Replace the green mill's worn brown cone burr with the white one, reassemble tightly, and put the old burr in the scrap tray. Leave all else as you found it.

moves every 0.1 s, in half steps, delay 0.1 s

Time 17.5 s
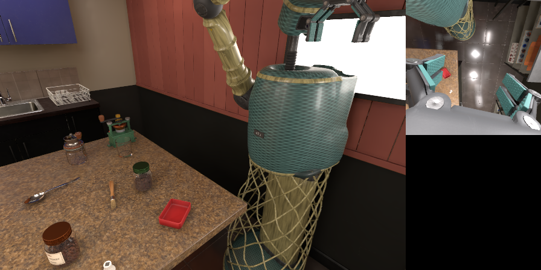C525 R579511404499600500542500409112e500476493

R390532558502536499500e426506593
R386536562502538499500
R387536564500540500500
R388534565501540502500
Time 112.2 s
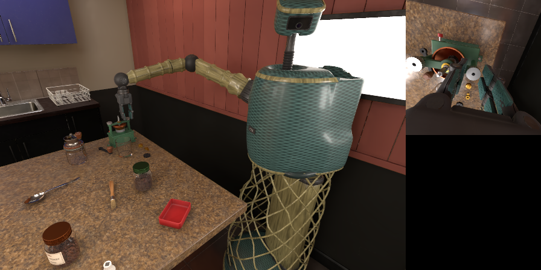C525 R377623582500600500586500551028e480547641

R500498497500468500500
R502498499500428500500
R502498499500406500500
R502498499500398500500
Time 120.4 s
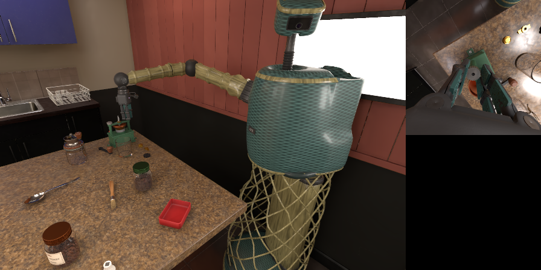C525 R377622582500600501514500401027e480556644

R500498497498478501500
hold
hold
R500498497500498500510
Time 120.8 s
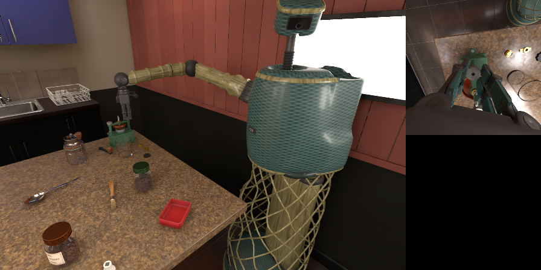C525 R377622582500600501532500405027e480556644

R502498499500502500508
R502498499498536501500
R502498499498574501500
R502498499500594500500
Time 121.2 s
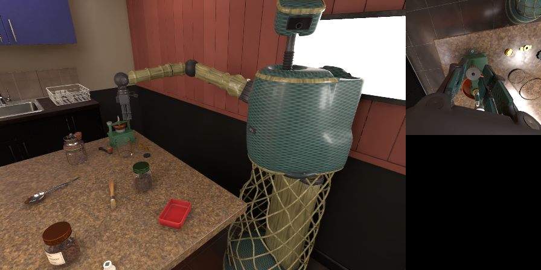C525 R377622582500600500515500401035e480555644

R502500499500600500500e500498500
R500500497500600500500
R502500499500602500500
R502498499500602500500
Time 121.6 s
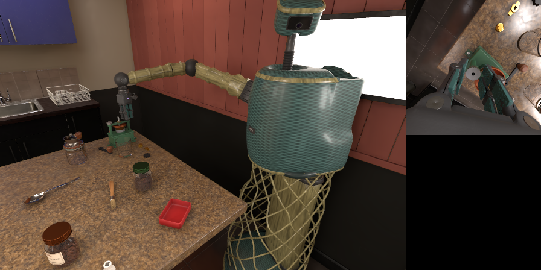C525 R376622582500600500444500417035e480554644

R502498499500602500500
R502498499500602500500e500500500
R502498499500602500500
R502498499500602500500
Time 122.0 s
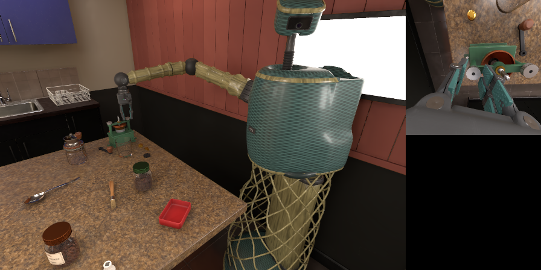C525 R377622582500600500402500478035e480554643

R500498497500602500500
R500498497500602500500
R502498499500602500500
R502498499500602500500
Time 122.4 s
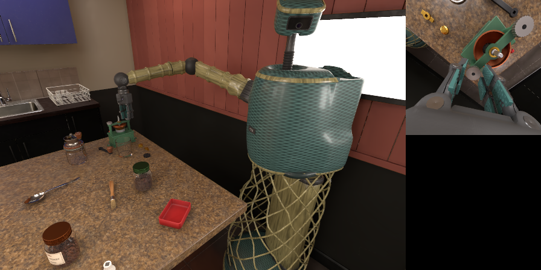C525 R376622582500600500415500552035e480552643

R502498499500602500500
R502498499500602500500
R502498499500602500500e500498500
R502498499500602500500
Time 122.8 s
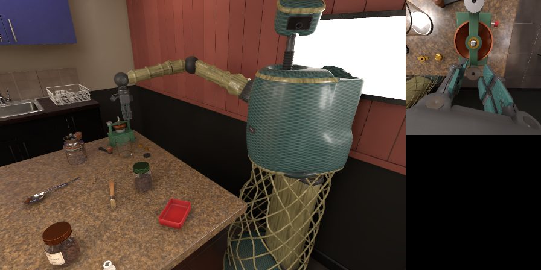C525 R377622582500600500474500597035e480550642

R502500499500602500500
R500500497500602500500
R500498497500602500500
R502498499500600500500
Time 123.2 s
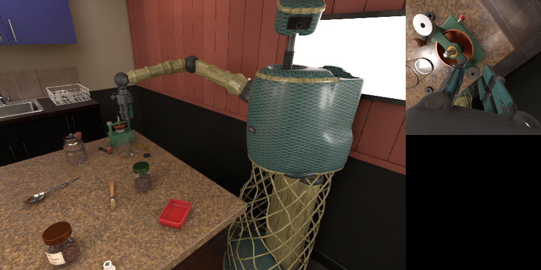C525 R376622582500600500548500588035e480548642

R502498499500594500465
R502498499500562500500
R502498499500520500500
R502498499500468500500
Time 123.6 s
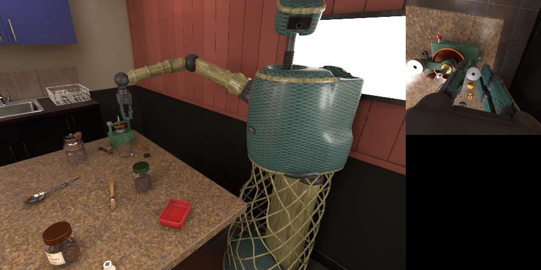C525 R377622582500600500587500550027e480547641

R502498499500428500500e501512504
R502498499501406502500
R502498499501400502500
R502498499500398500500
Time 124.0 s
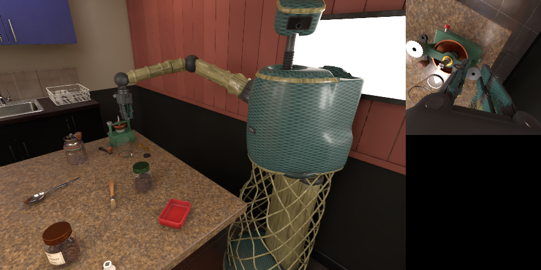C525 R377622582500600500549500587027e480549642

R502498499500398500500
R502498499501398502500
R502498499501398502500
R502498499500398500500
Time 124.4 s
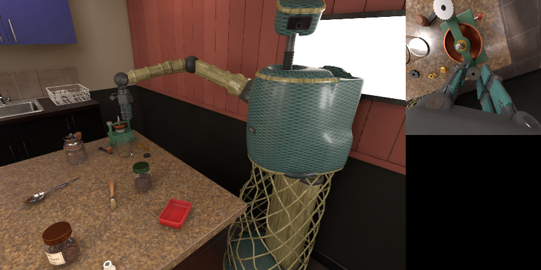C525 R377622582500600500476500597027e480550642

R502498499500398500500e501514504
R502498499500398503500
R502498499498398501500
R502498499500398500500
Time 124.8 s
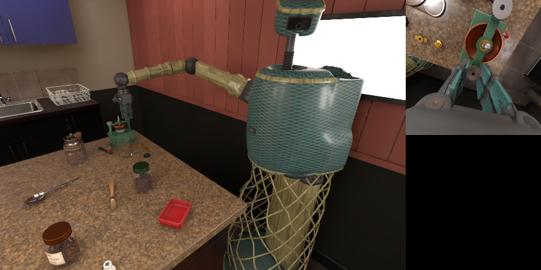C525 R377622582500600500415500553027e480552643

R502498499501398502500
R502498499498398501500
R502498499498398501500
R502498499498398501500
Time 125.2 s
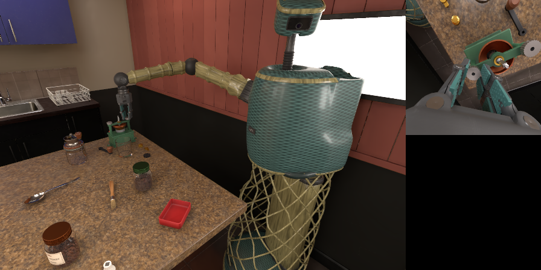C525 R377622582500600500402500480027e480553643

R502496499498398501500
R502496499498398501500
R502494499498398501500
R503494497501398502500e500510503
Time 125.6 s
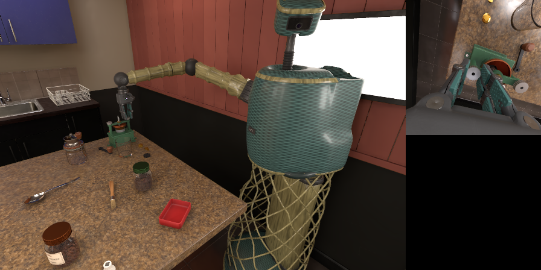C525 R377622582500600500443500418027e480554644

R503494497501398502500
R500496497500398500500
R500496497500404500500
R500496497500440500500
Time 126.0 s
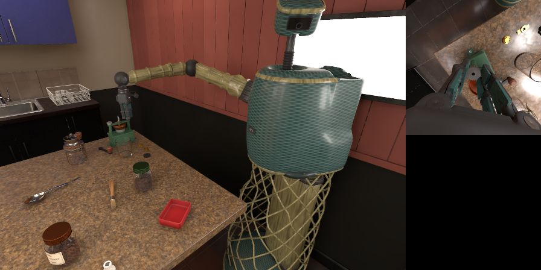C525 R377621582500600500515500401027e480556644

R502496499500478500500
hold
hold
R502476499
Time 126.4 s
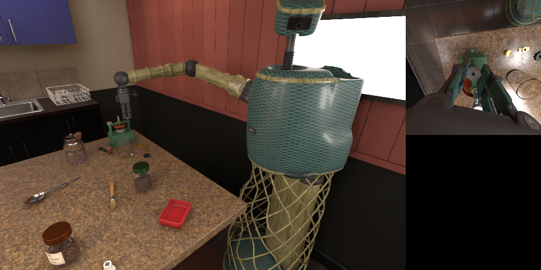C525 R377621582500600500532500405027e480556644

R502452496501502502500
R510436481501514502500
R521438462502530499500
R535464435502546499500
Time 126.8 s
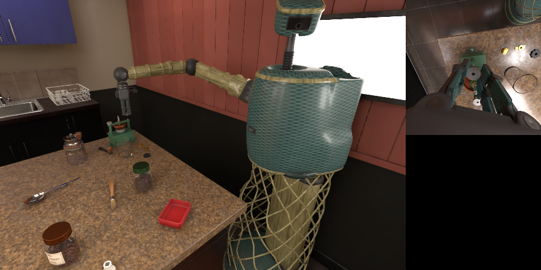C525 R378611580499600500525500403027e481552643

R546498414499560498500
R551514404499566498500e490494488
R551514404499566498500e487492484
R553514403500566500500e481490477
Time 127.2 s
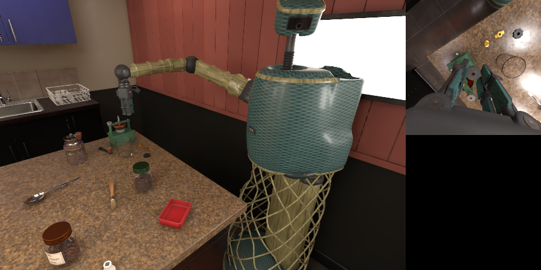C525 R387610562500600500481500402027e479549640

R553512400500566500500
R553512400499568498500
R553512403497568500500
R553514403497566500500
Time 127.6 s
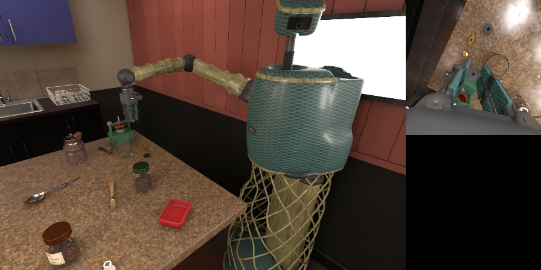C525 R399613541500600501436501423027e474545634

R553514403499566498500
R551516401499568498500
R549522406500568500500
R546540414500566500500
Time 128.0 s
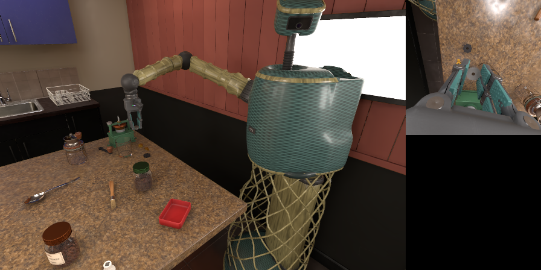C525 R410617521500600501407500463027e468539623

R540560426497566500500e468504451
R526584450497566500500
R514598473498568501500
R507604489500568500500
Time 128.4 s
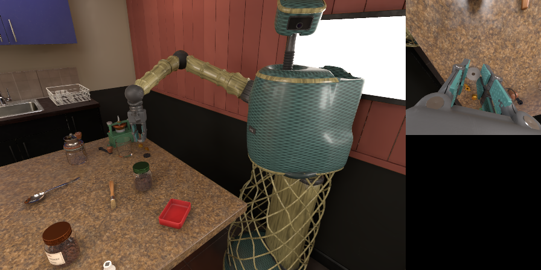C525 R417632507500600501401500511027e462541613

R502600499500564500500
R500586500498552501500
R500568500498538501500
R500550500498522501500
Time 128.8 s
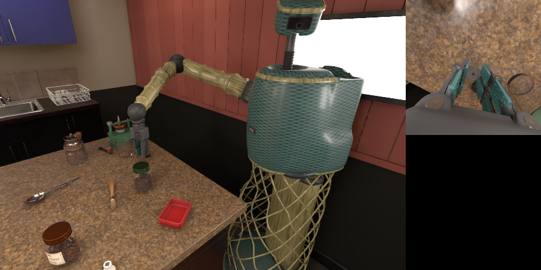C525 R418652506500600500414500551027e458547609

R501538502
R500520500
hold
hold
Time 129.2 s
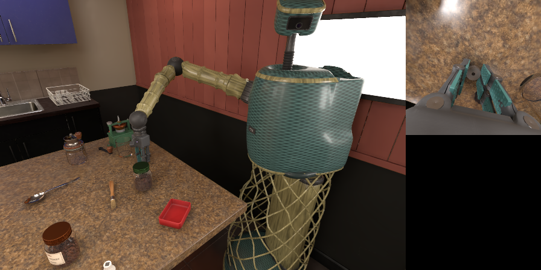C525 R418658507500600500418500557027e457549608

R502504499
hold
R502506499
R500506500
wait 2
R500504500
R500502500500500500513
hold
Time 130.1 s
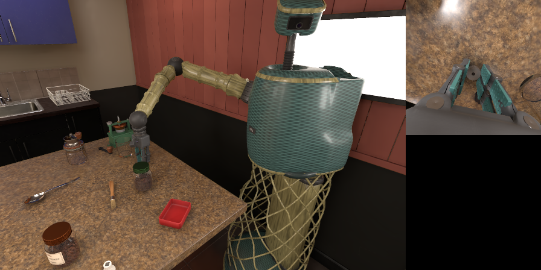C525 R418658506500600500418500557028e457549608

hold
hold
R502494499
R502476499e504496505
